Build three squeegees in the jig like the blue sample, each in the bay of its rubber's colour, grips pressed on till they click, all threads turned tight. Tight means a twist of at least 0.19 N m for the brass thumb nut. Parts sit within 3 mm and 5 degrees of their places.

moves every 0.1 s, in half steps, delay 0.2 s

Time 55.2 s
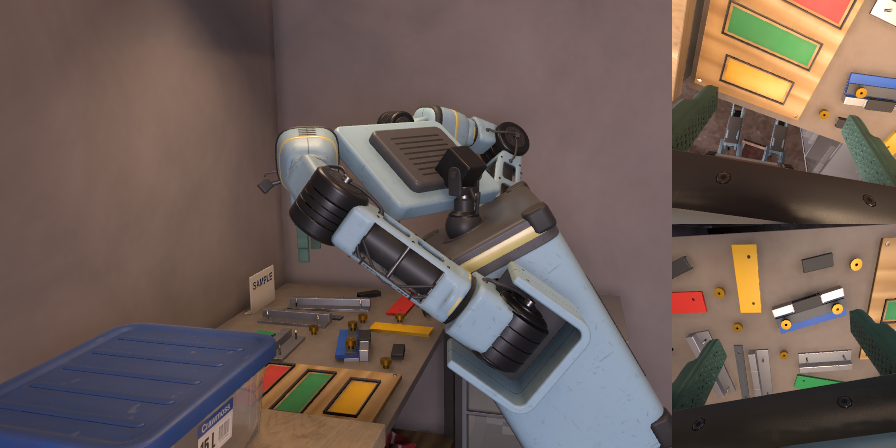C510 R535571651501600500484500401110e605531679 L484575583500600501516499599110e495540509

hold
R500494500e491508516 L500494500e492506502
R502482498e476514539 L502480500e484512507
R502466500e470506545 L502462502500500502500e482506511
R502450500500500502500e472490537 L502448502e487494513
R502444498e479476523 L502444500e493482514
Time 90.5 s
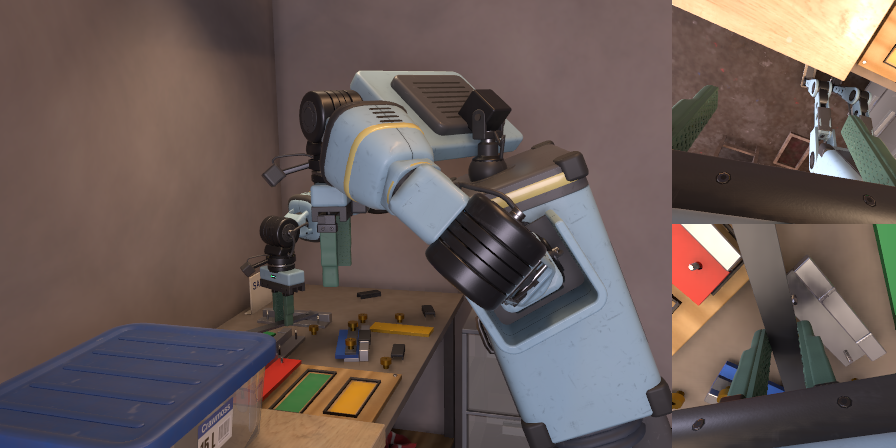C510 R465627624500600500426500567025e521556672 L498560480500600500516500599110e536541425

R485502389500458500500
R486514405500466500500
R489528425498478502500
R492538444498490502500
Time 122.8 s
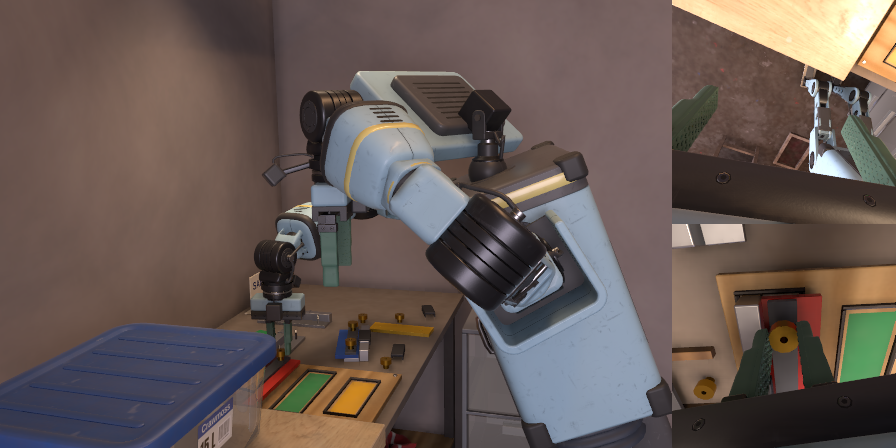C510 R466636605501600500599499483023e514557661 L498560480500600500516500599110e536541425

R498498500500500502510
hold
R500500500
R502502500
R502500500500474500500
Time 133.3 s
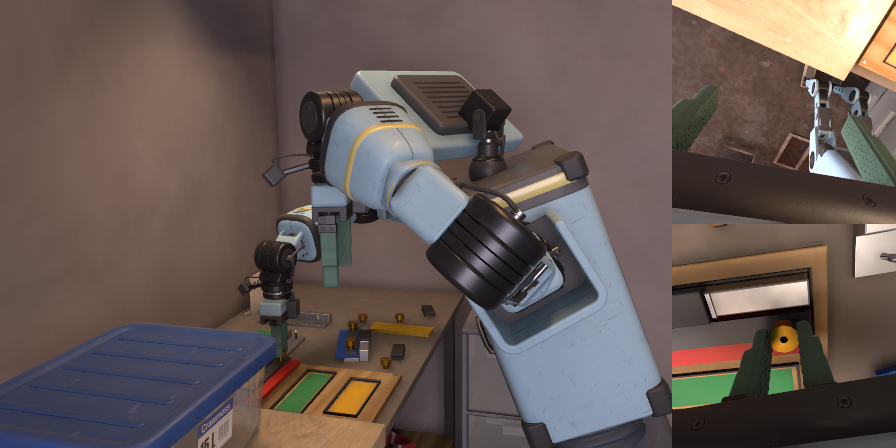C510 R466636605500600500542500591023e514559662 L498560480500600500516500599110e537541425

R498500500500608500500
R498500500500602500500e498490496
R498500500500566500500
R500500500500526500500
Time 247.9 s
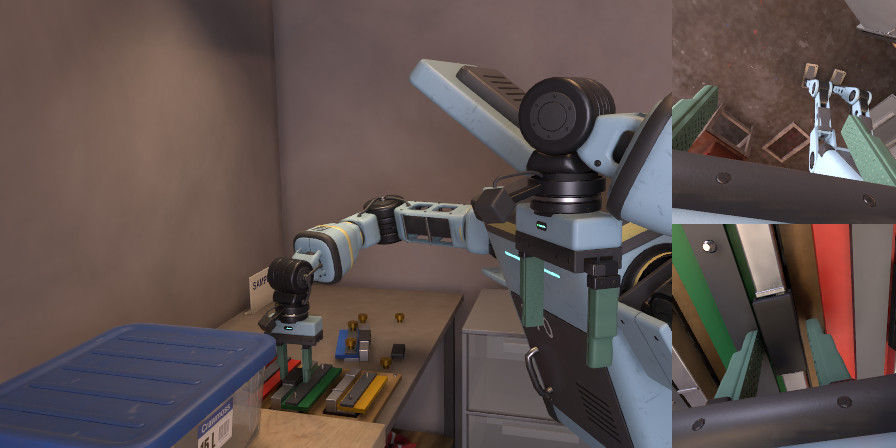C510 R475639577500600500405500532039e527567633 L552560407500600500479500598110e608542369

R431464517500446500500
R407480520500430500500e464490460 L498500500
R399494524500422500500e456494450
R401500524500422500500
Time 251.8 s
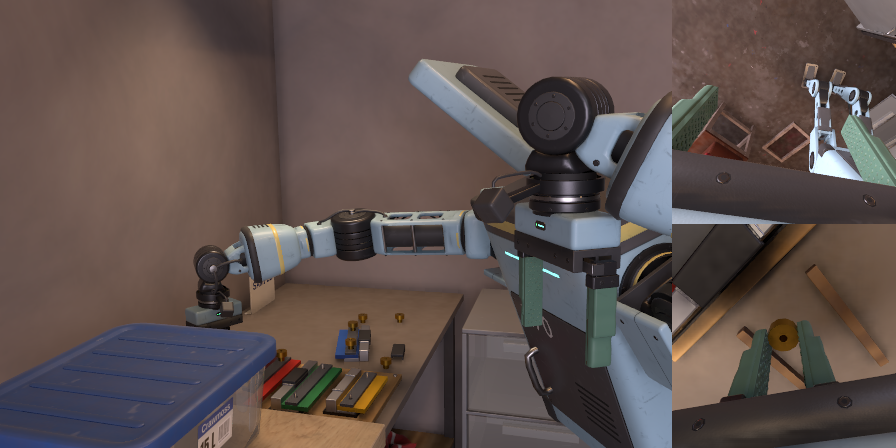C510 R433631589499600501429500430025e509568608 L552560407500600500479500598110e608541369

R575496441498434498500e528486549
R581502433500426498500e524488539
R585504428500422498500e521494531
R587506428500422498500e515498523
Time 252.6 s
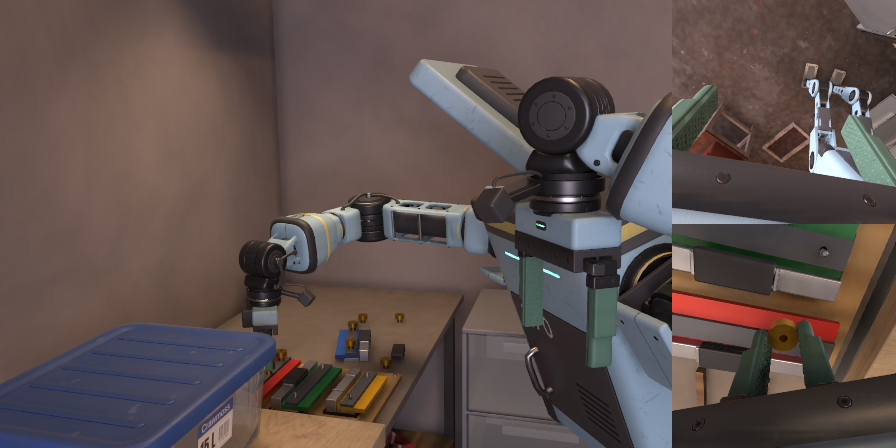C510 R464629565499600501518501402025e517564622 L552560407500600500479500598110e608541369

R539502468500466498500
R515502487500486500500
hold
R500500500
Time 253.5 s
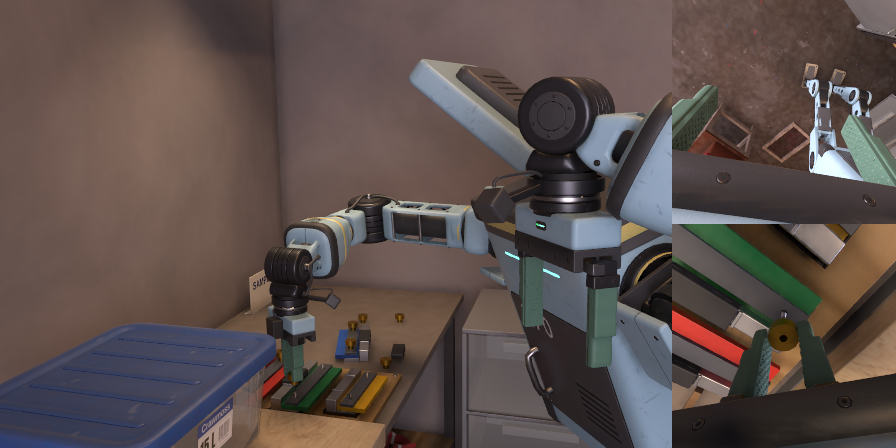C510 R476631556500600500550500414025e517566622 L552560407500600500479500598110e608541369

R500514500
R500514500
R500512500
hold
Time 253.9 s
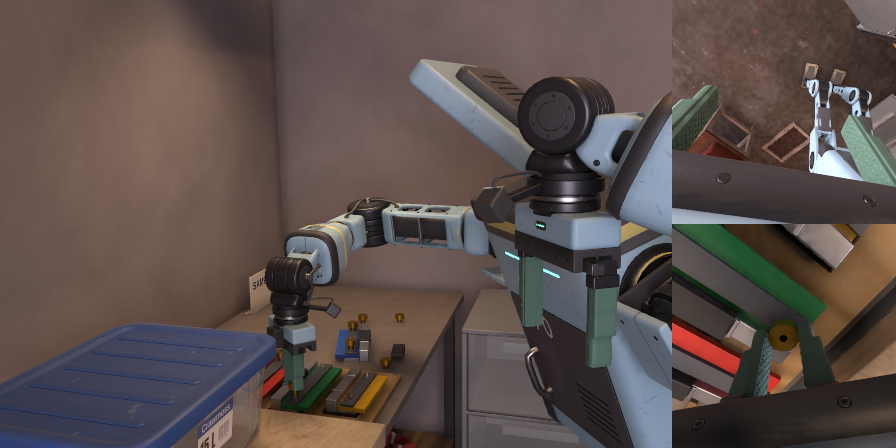C510 R476635556500600500550500413025e517567622 L552560407500600500479500598110e608541369

hold
R500502500500548500500e500494500
R500502500498596500500
R500502500498618500500
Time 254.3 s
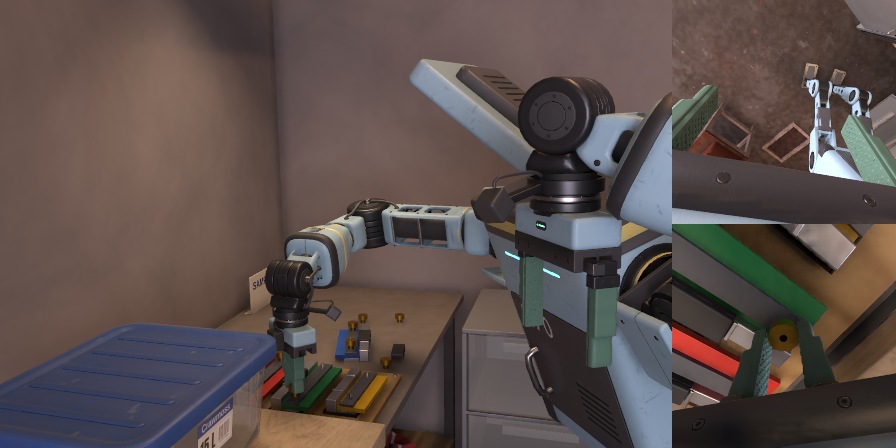C510 R476636556500600500539500408025e516567622 L552560407500600500479500598110e608541369

R500502500498618500500
R500502498498618500500e500498500
R500502498498618502500
R500502498498620502500
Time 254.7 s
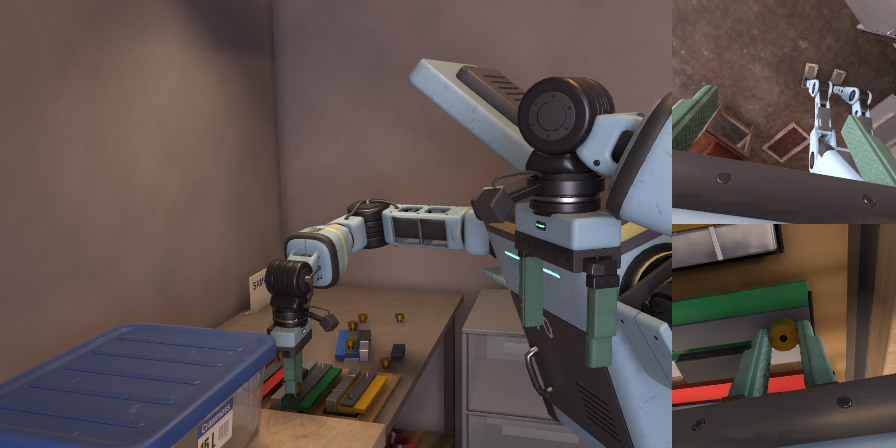C510 R476636557500600500455500411024e517567622 L552560407500600500479500598110e608541369

R500502498498620500500
R498502498498618502500e500500500
R498502498500618502500
R498502498500618502500
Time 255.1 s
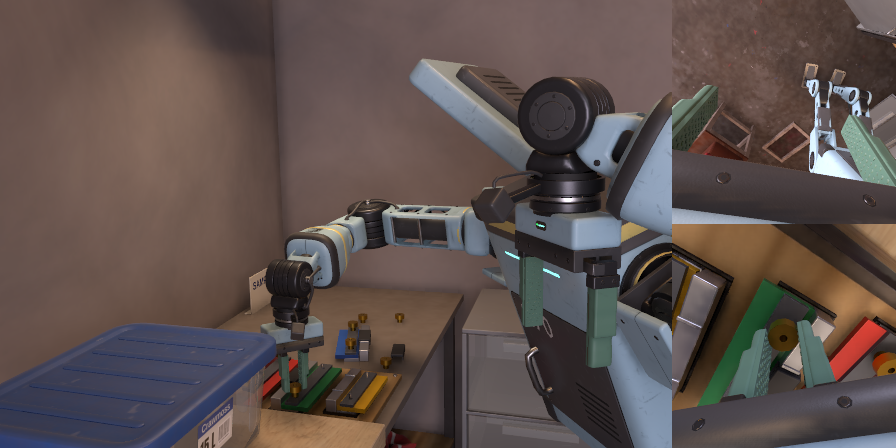C510 R476636557500600500402500478024e517568622 L552560407500600500479500598110e608541369

R496502498500618502500
R496502498500618502500e500500500
R496502498500618504500
R494502498500618504500
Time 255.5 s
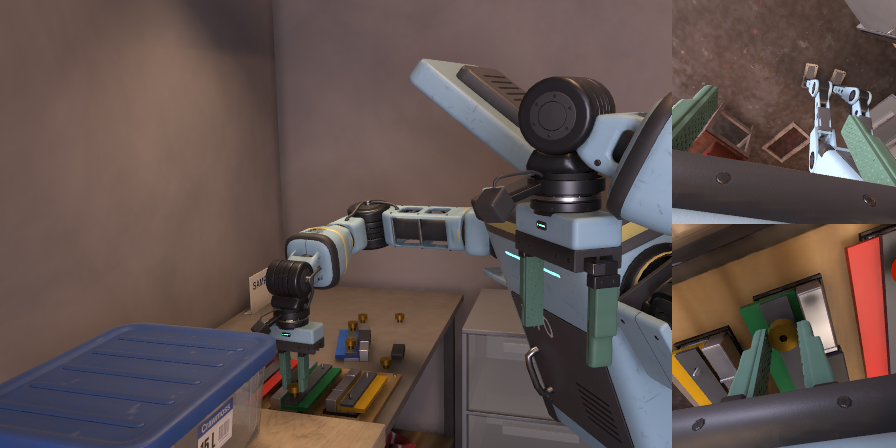C510 R476636556500600501421500561024e517568622 L552560407500600500479500598110e608541369

R494502500500620502500e500500500
R494502500500620502500
R494502500500618502500
R494502502500618502500
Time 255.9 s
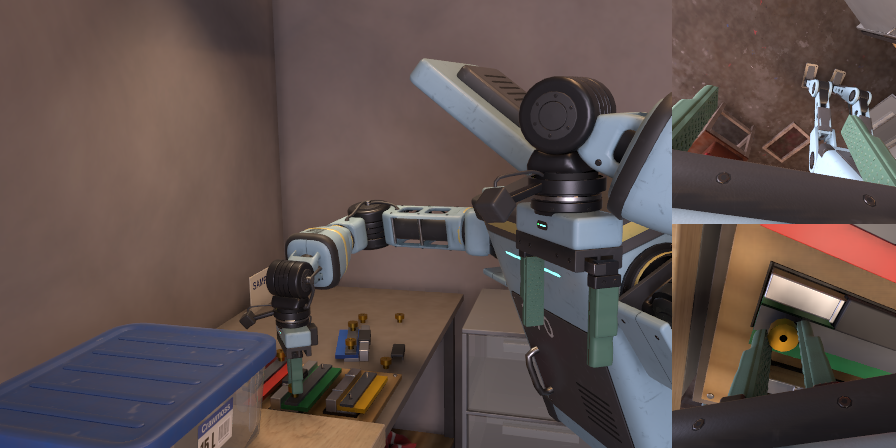C510 R476636556500600501485500599024e517568622 L552560407500600500479500598110e608541369

R494502502500618502500e500500500
R494502504502620502500
R494502504502620502500
R496502504500618502500
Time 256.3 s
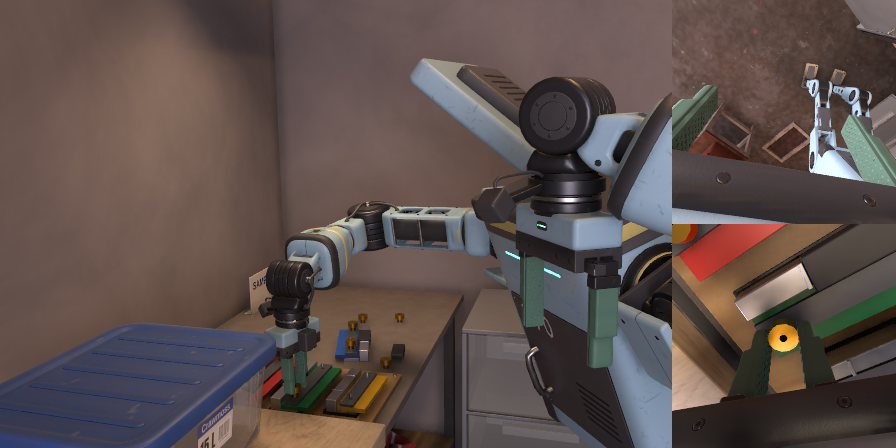C510 R476636556500600500574499567024e517569621 L552560407500600500479500598110e608541369

R496502504500612502500e500498500
R496502506502570502500
R498502506502526500500
hold
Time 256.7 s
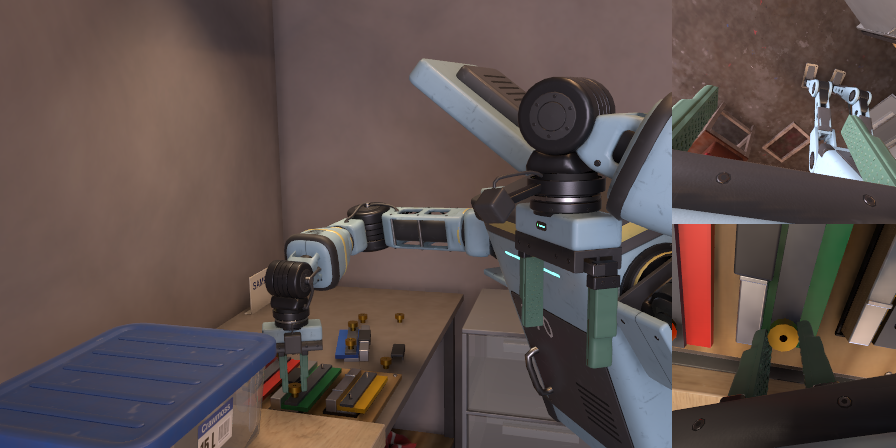C510 R476636556500600500600500501024e517569621 L552560407500600500479500598110e608541369

hold
R498502506502500500510
R498502506502500500508
hold
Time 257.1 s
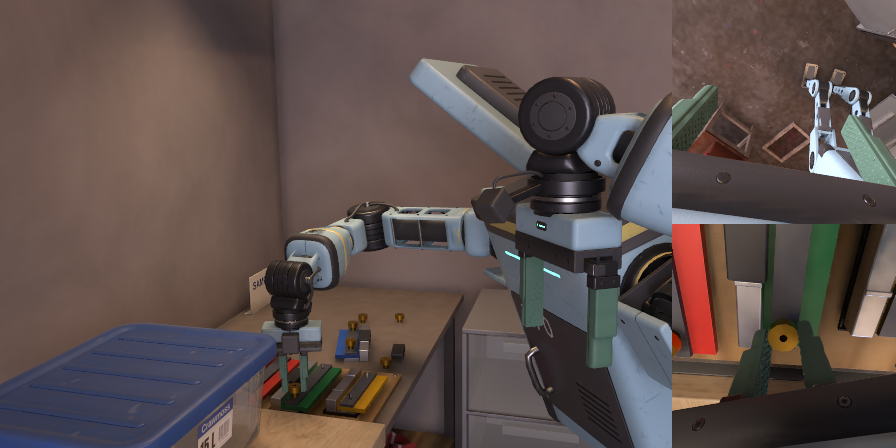C510 R476636556500600500600500498030e517569622 L552560407500600500479500598110e608541369

hold
R500498498500474500500
R500496498500432500500
R500496500500402500500
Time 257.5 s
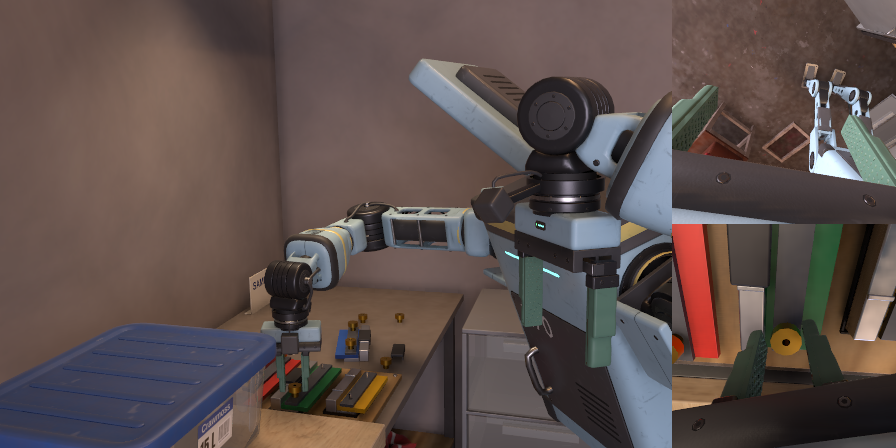C510 R476636556500600501600500505032e517569622 L552560407500600500479500598110e608541369

R500498500500390500500
R500500500500388500500e500494500
R500500500500390500500
R500498500500390500500
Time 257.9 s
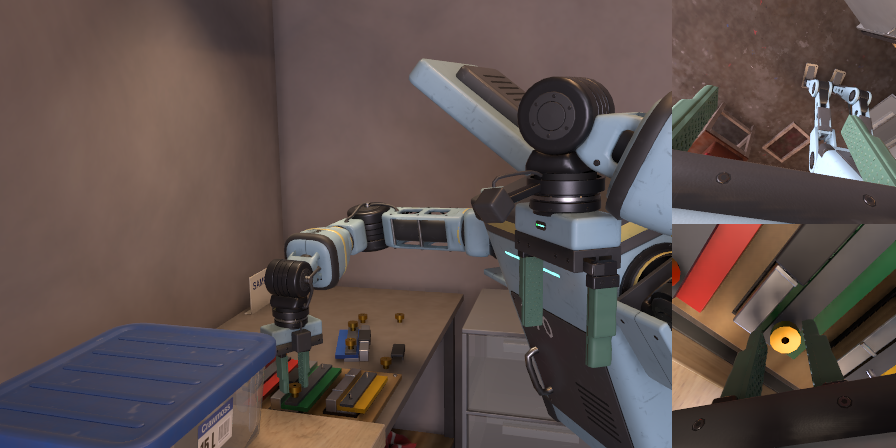C510 R476635556500600501568500574032e517569622 L552560407500600500479500598110e608541369

R500500500500388500500
R500500500500390500500e498494498
R500500500502390500500
R500500500502388500500
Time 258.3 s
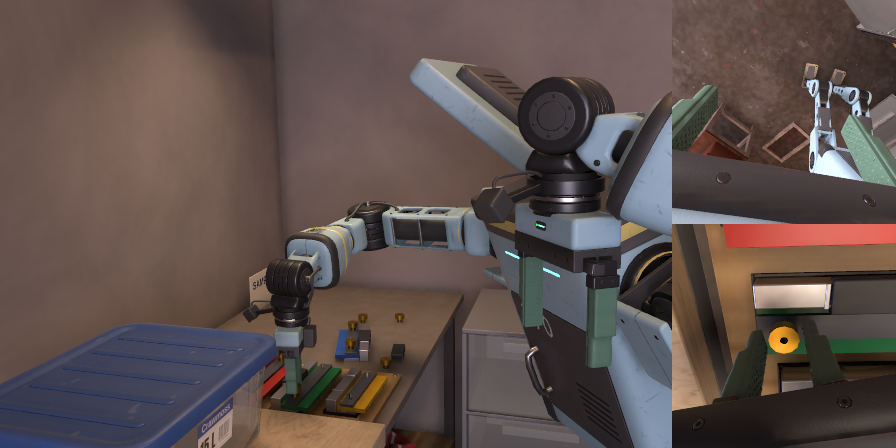C510 R476635556499600500492499600032e517568622 L552560407500600500479500598110e608541369

R500500500500390500500
R500500500500390500500e500496500
R500500500500388500500
R500500500500388500500
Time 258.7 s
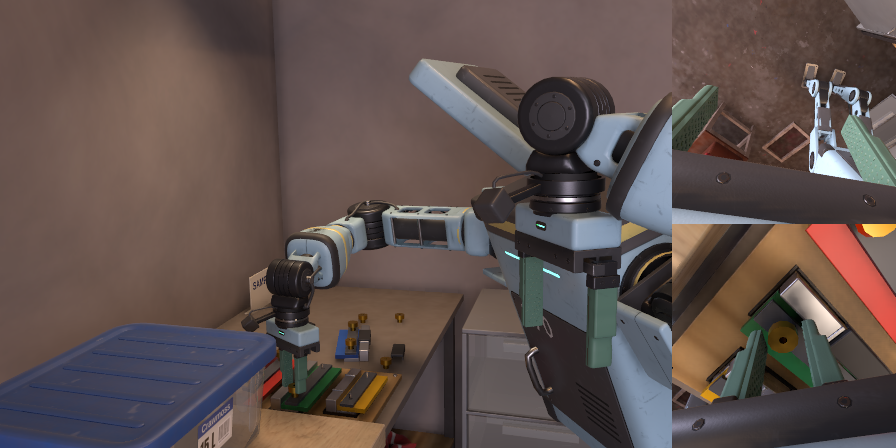C510 R476635556499600500429499570032e517568622 L552560407500600500479500598110e608541369

R500500500500388500500
R500500500502390500500e498494498
R500500500502388500500
R500500498500388498500
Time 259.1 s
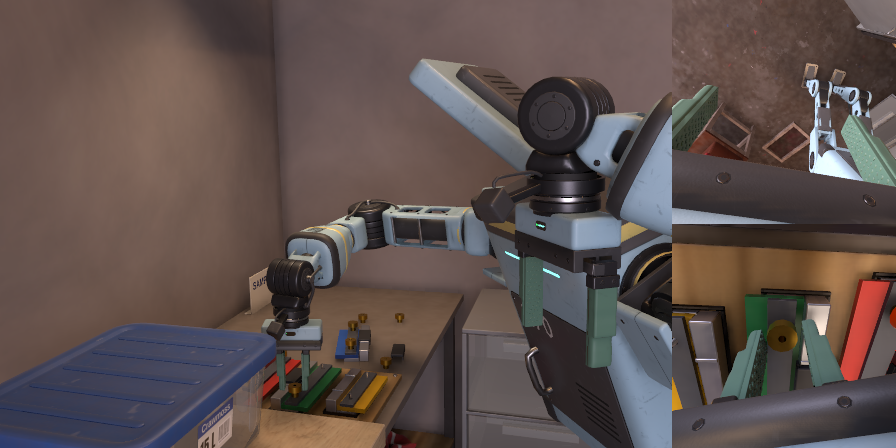C510 R476635556499600500401499485032e517568622 L552560407500600500479500598110e608541369

R500500500500390498500
R498500500500390500500e500496500
R500500500500388500500
R500500500500388500500
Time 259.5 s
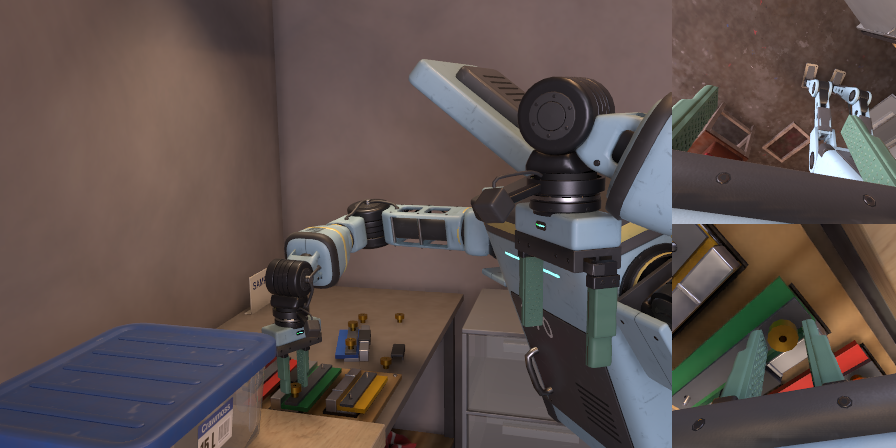C510 R476635556500600500444499417032e517567622 L552560407500600500479500598110e608541369

R500502500502388500500
R500500500502414500500e498494498
R500500500500458500500
R500500500500488500485
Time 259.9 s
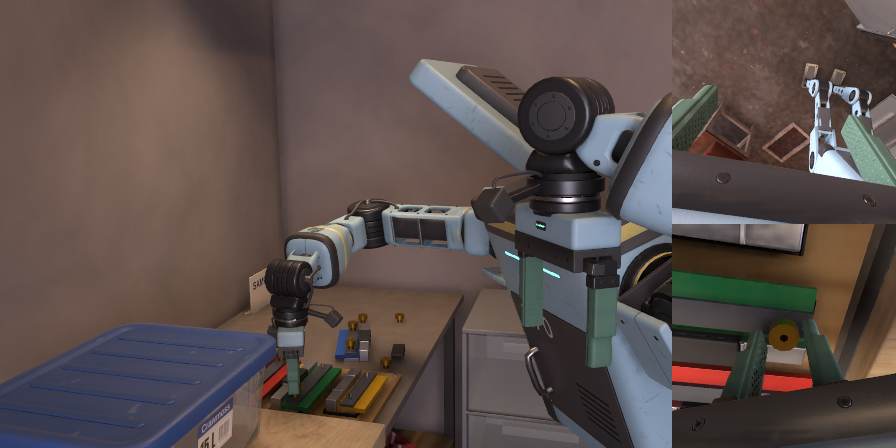C510 R476635556500600500516500401032e516567622 L552560407500600500479500598110e608541369

hold
hold
hold
R500502500500526500500
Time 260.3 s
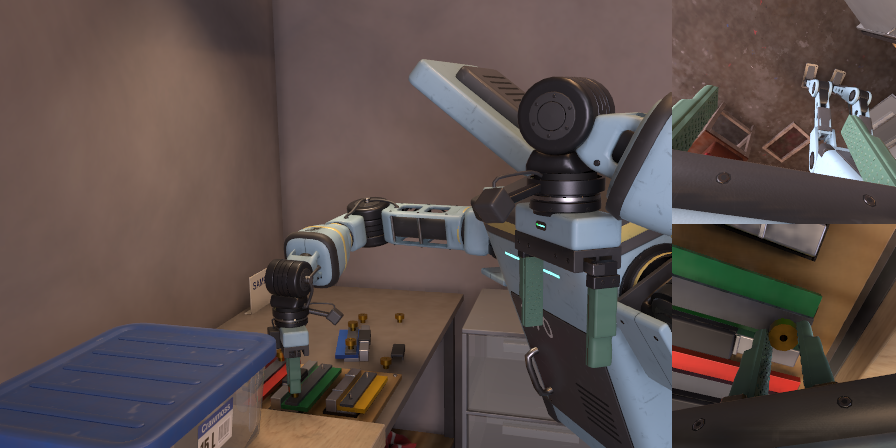C510 R476635556500600500521500402023e516567622 L552560407500600500479500598110e608541369

R500502500500568500500
R500502500500600500500
R500502500498610500500
R500502500498612502500e502498502
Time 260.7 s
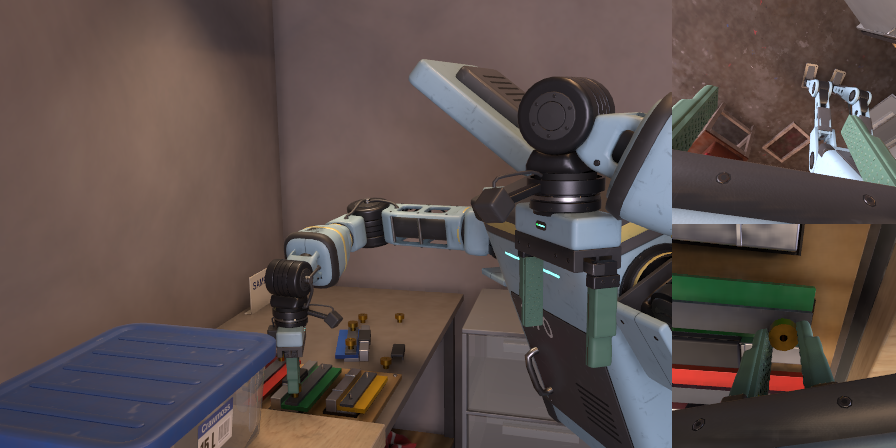C510 R476635556500600500479500402023e517567622 L552560407500600500479500598110e608541369

R500502500500612502500
R498502498500612500500
R498502498498612500500
R498502498498612502500e500500500
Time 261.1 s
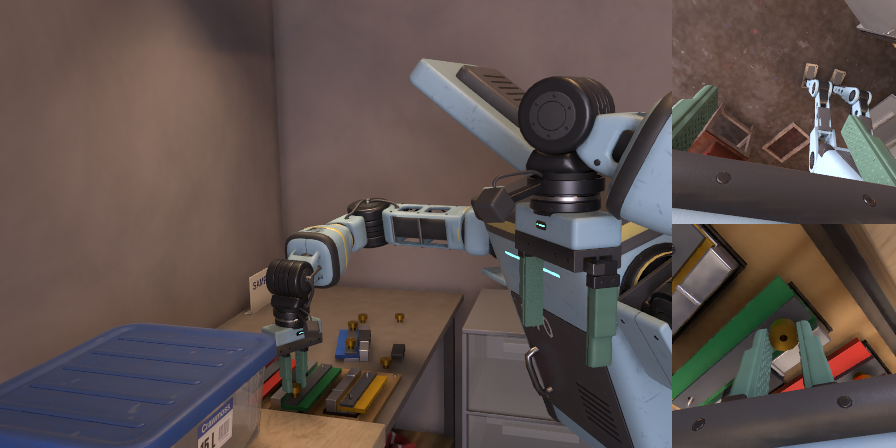C510 R476635556499600500414500449023e517568622 L552560407500600500479500598110e608541369

R498502500500612502500
R498502500500612502500
R496502498500610502500
R496502500500610502500e500498500
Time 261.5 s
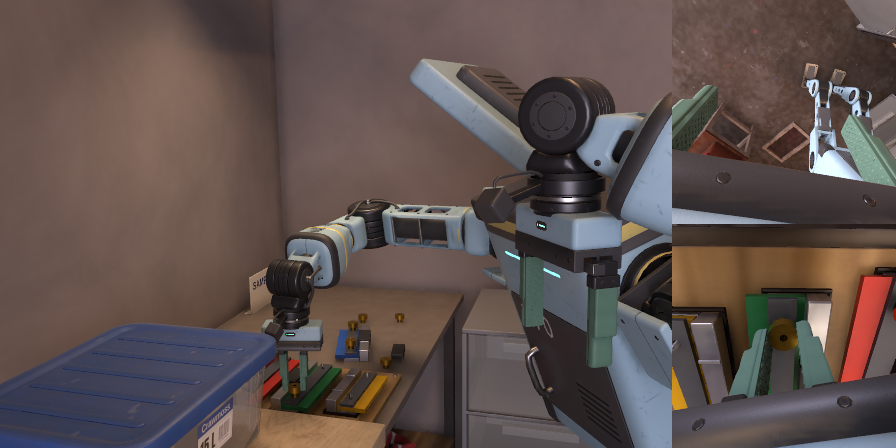C510 R476635556500600501404499529023e517568622 L552560407500600500479500598110e608541369

R496502500500612502500
R496502500500610502500
R496502500500612502500
R494502500500612502500e500500500
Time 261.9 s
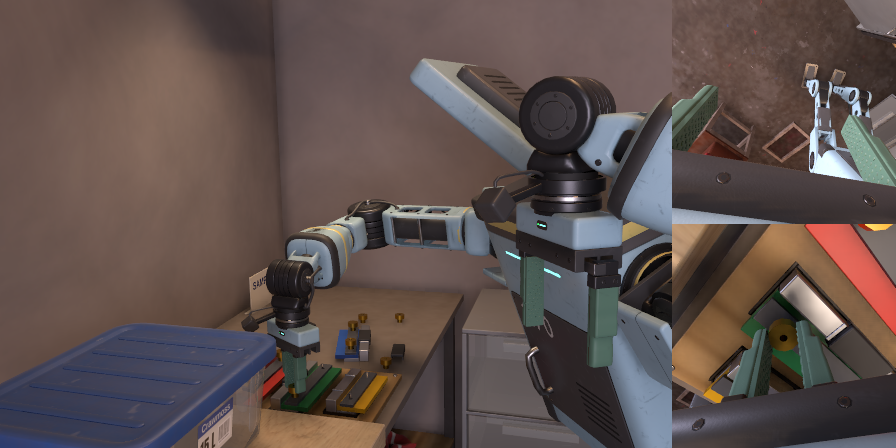C510 R476636556500600501456499590023e517568622 L552560407500600500479500598110e608541369

R494502502500612502500
R494502502500612502500
R494502502502612502500
R496502502502612502500e500498500
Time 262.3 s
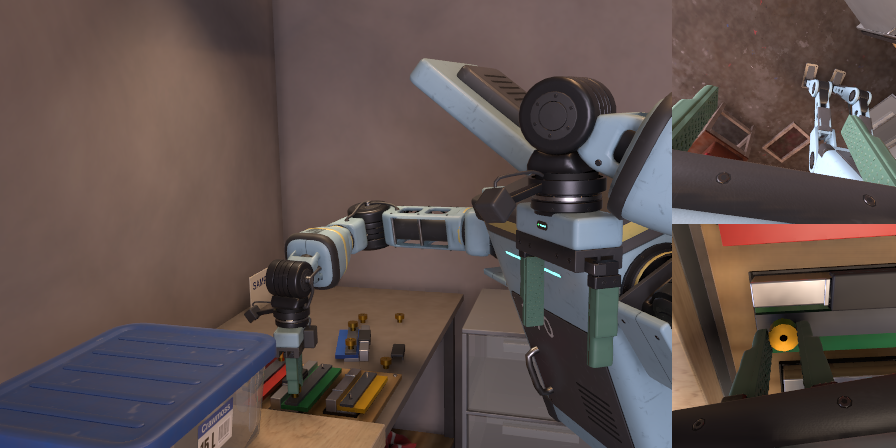C510 R476636556500600500536500593023e517569622 L552560407500600500479500598110e608541369

R496502504500612502500
R496502504500612502500
R496502504500612502500
R496502504502586502500e500498500
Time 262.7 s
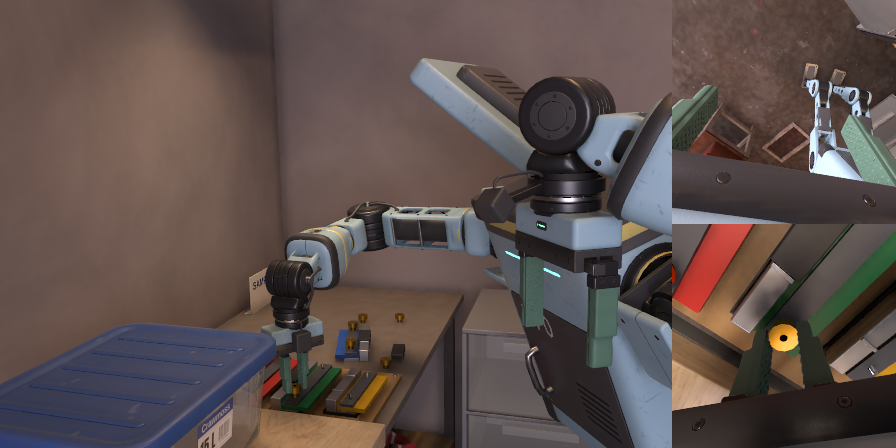C510 R476636556500600500593500537023e517570622 L552560407500600500479500598110e608541369

R498502504502542500500
hold
R498502504
hold
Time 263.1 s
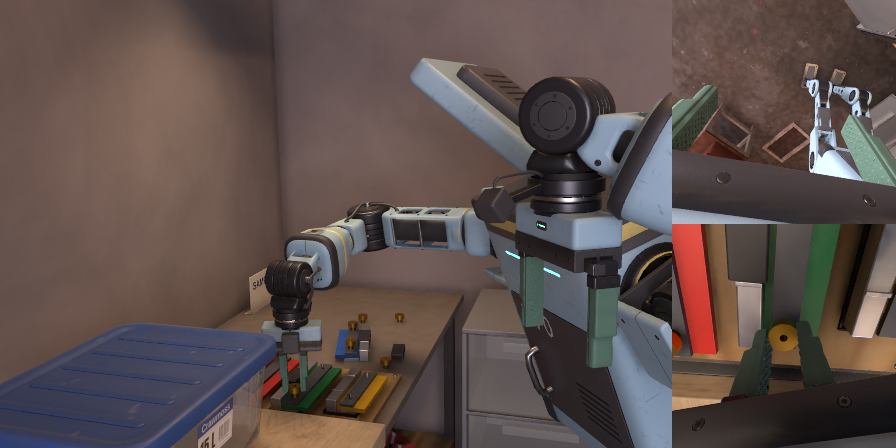C510 R476636556500600500600500498023e517569621 L552560407500600500479500598110e608541369

R498502504500500500510
hold
hold
hold
R500498500500474500500
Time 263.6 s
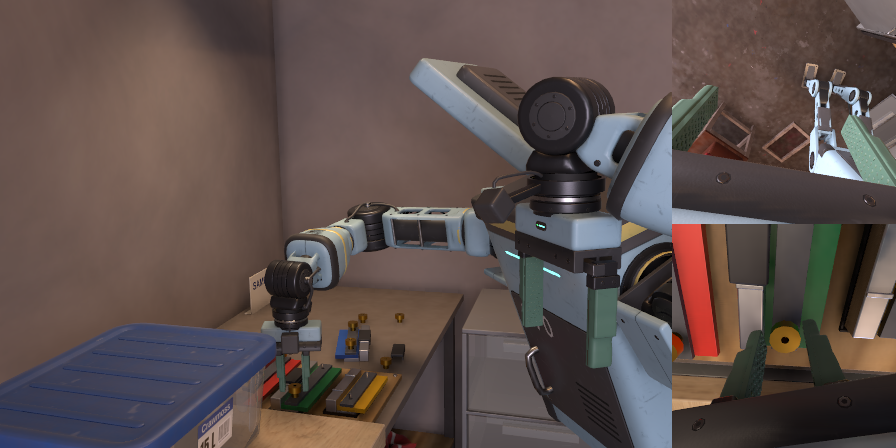C510 R476636556500600500600500498033e517569622 L552560407500600500479500598110e608541369

R500498500500430500500
R500498500502398500500
R500500500502386500500e498494498
R500500500500384500500
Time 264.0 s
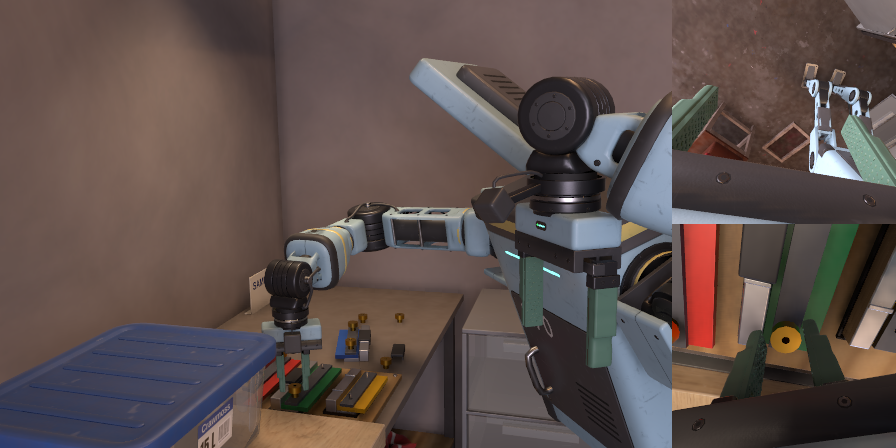C510 R476636556500600500595500531033e517570622 L552560407500600500479500598110e608541369

R500500500500386500500
R500500500500386500500
R500500500500388500500e500494500
R500500500500386500500
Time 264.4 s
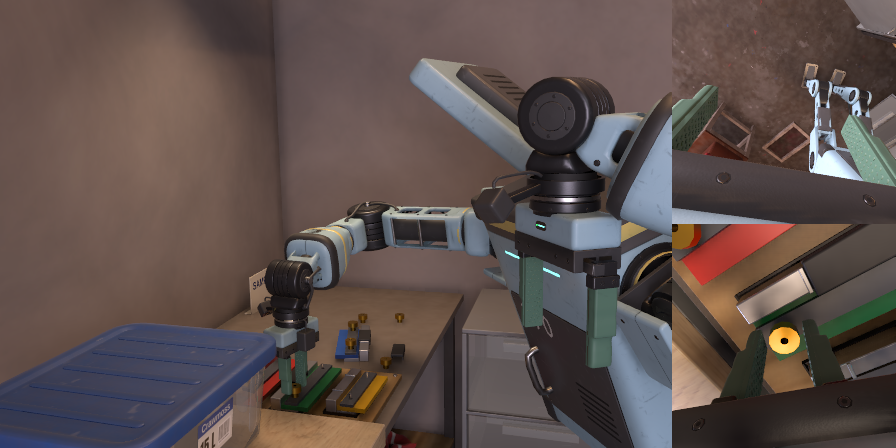C510 R476636556499600501540499592033e517569622 L552560407500600500479500598110e608541369

R500500500500386500500
R500500500502386500500
R500500500502386500500e498494498
R500500500500384500500
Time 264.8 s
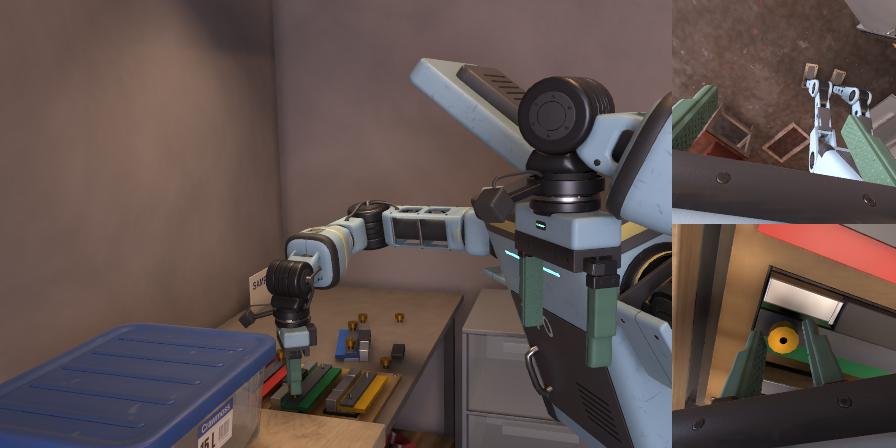C510 R476636556499600500458499591033e517569622 L552560407500600500479500598110e608541369

R500498500500386500500
R500500500500386498500
R500500500500386498500e498496498
R500500500500386500500
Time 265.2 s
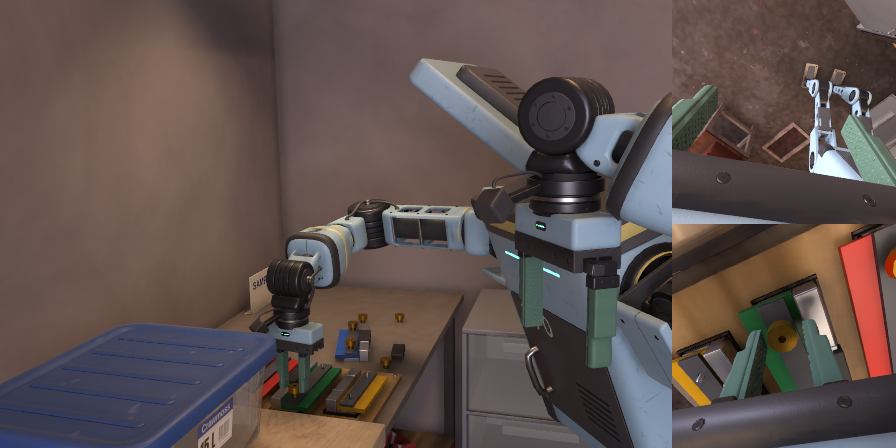C510 R476635556499600500404499528033e517568622 L552560407500600500479500598110e608541369

R500500500500386502500
R500500500500386500500
R500500500502388500500e498494498
R500500500502386500500
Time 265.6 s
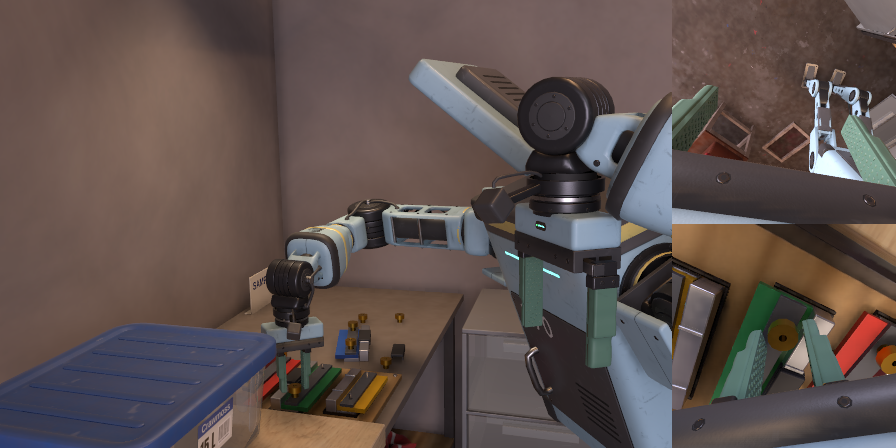C510 R476635556499600500415499447033e517568622 L552560407500600500479500598110e608541369

R500500498500386500500
R500500500500386498500
R498500500502386500500e498494498
R498500500500388500500
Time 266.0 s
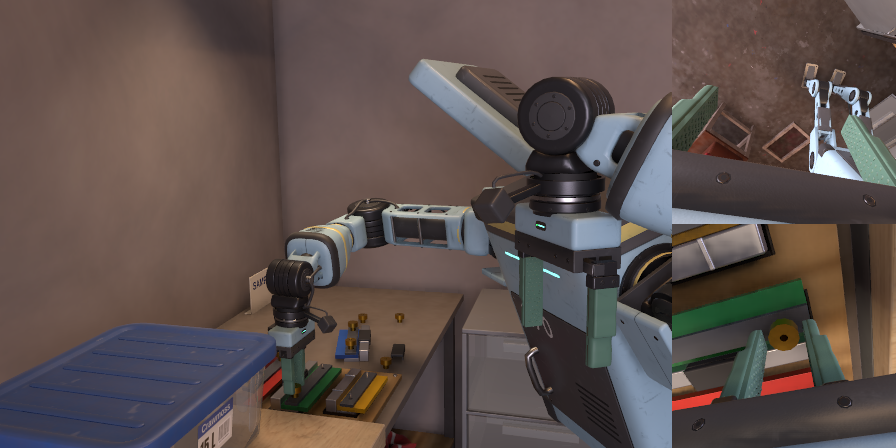C510 R476636556500600500484500401033e517568622 L552560407500600500479500598110e608541369

R500500500500386500500
R502502502502412500500
R502502500502456500500
R500502498500488500484
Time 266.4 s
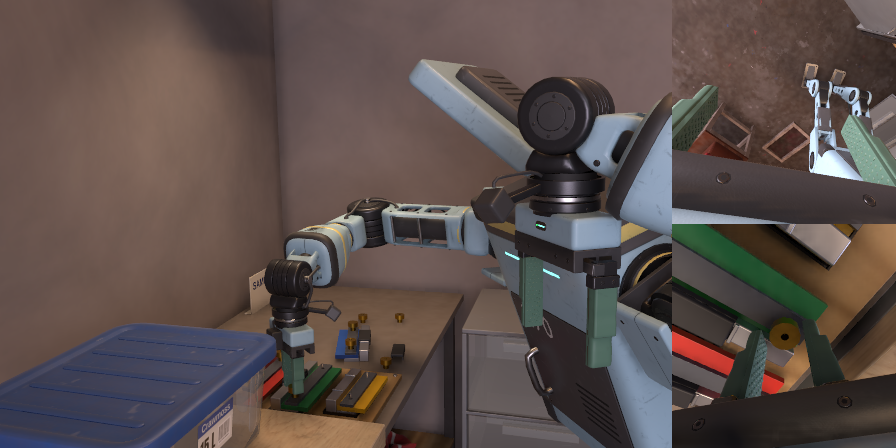C510 R476636556500600500561500421033e517567622 L552560407500600500479500598110e608541369

hold
R498500502
R498500502
R498500502500526500500
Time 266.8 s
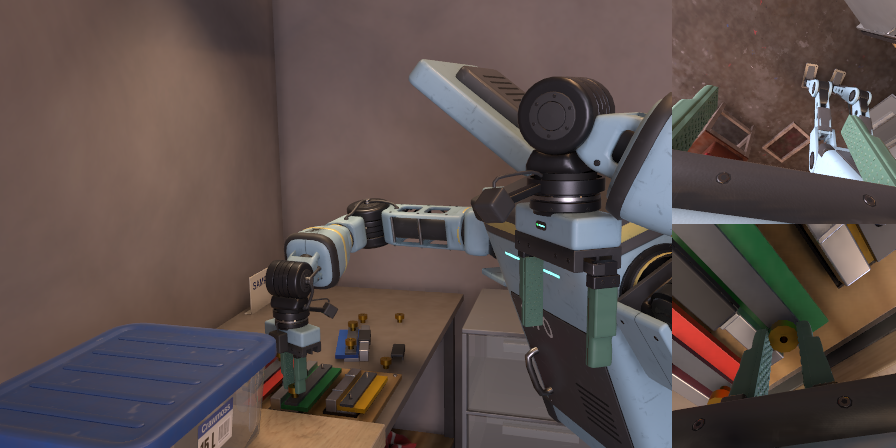C510 R476636556500600500570500429023e516567622 L552560407500600500479500598110e608541369

R498500502500572500500e500494500
R498500502500604500500
R498500502500614500500
R498500502500616502500
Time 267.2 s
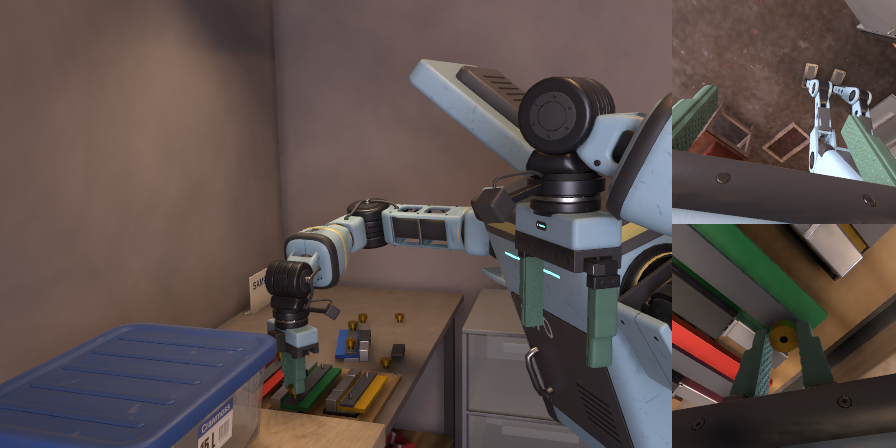C510 R476636556500600500543500410023e516567621 L552560407500600500479500598110e608541369

R498500502500616502500e502498502
R498500502498616502500
R498500500498616502500
R498500500500616502500
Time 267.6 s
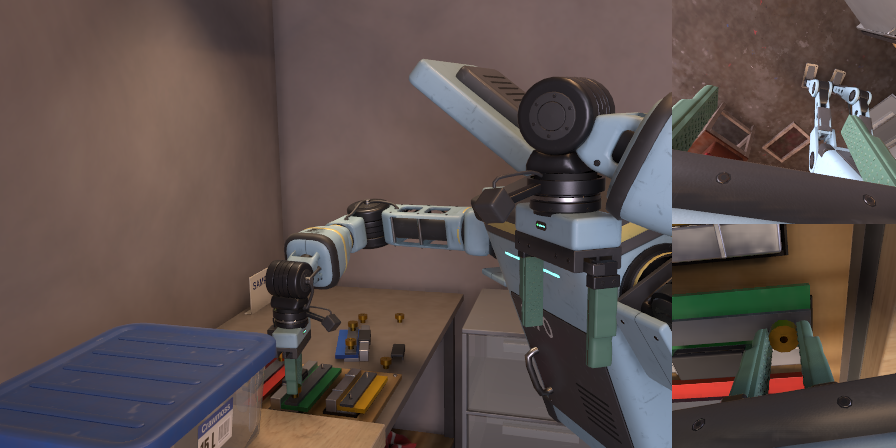C510 R476636556500600500460500408023e517567622 L552560407500600500479500598110e608541369

R498500500500614502500e500498500
R498500500498612502500
R498500500498614502500
R498500500500614502500
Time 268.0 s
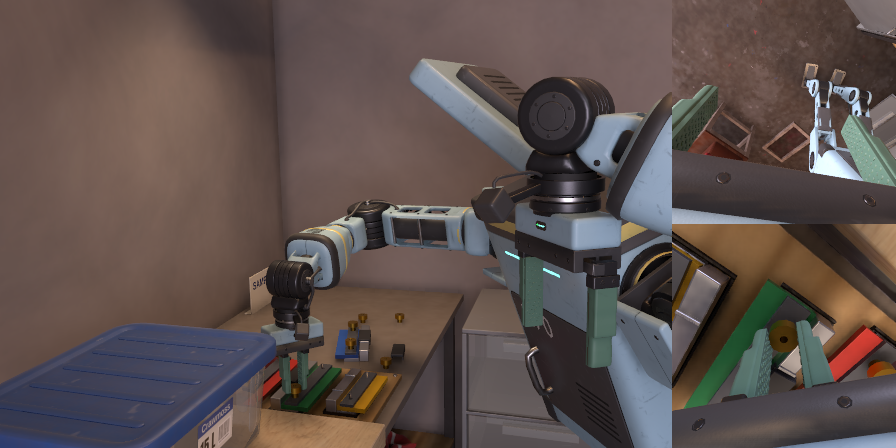C510 R476636556500600500405500469023e517568622 L552560407500600500479500598110e608541369

R498500500500614502500e500498500
R498500500500616502500
R496500500500614502500
R496500502500614502500
